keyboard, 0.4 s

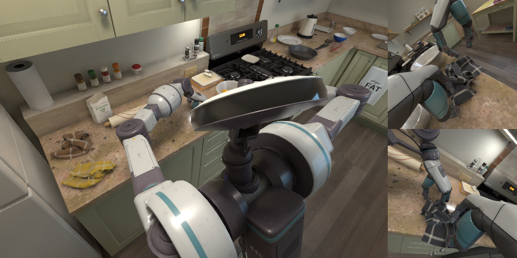R 218 782 948, 1 100 0, -37 1 93, 34, tips 21 31 153, 29 85 154, 6 85 155. L 75 849 1004, 0 100 1, -90 1 -44, 34, tips 21 -31 154, 30 -85 155, 6 -85 154. Base. Camera 1796, 3 71 71, 100 -4 0

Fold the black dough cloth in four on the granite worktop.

L> d1 f4 w1
